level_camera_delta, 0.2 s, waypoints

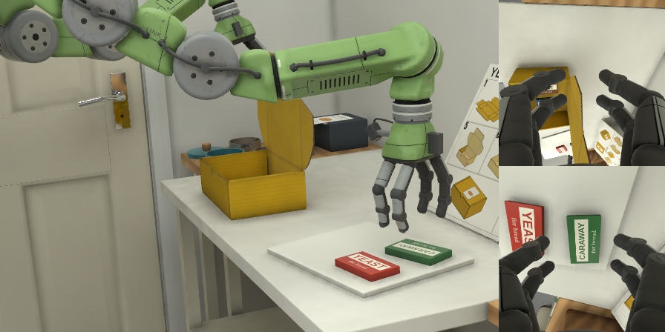R 231 388 1251, -1 100 1, 75 1 66, 77, tips 19 -46 147, 18 47 147, -18 47 147, -18 -46 147. L -16 246 1886, 26 96 -9, 92 -22 33, 39, tips 19 28 146, 18 -27 146, -18 -27 146, -18 28 146. Base. Camera 467, -2 23 97, 100 7 0

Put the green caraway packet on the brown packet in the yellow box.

R507519494499503498501t500500500i500500500m500501500r500500500 L500500500500500500501t500500500i500500500m500499500r500499500 B500500500
